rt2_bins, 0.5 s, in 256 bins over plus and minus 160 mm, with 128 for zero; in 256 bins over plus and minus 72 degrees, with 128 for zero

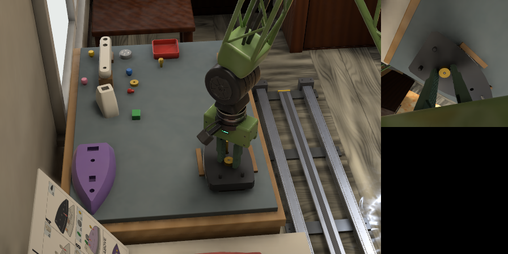R 623 92 49, 0 0 -100, 98 21 0, 28. Base. Camera -36 906 1054, 53 -55 -65, -72 -69 0

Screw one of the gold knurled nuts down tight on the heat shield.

0 128 128 128 128 127 205 186 128 128 128
